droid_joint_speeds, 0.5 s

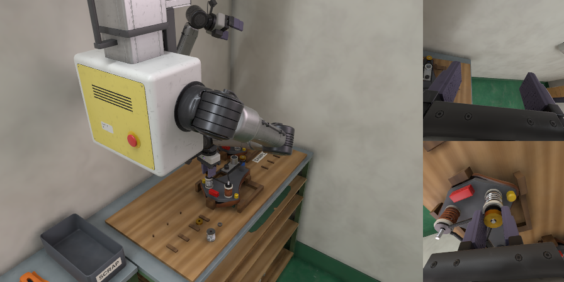R joints 57 8 -104 92 56 -75 -76, 360 58 150, 0 0 -100, 19 98 0, 27. L joints 59 13 -17 109 34 -90 43, 624 128 691, 82 -42 -39, -20 -85 49, 94. Torso joints 634. Base. Camera -518 -653 972, 68 53 -51, 61 -79 -1

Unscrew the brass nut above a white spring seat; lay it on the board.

[0.26, -0.10, -0.34, 0.00, 0.21, 0.27, -1.88, 0.83, 0.00, 0.00, 0.00, 0.00, 0.00, 0.00, 0.00, 0.00, 0.000, 0.000, 0.000, 0.000]
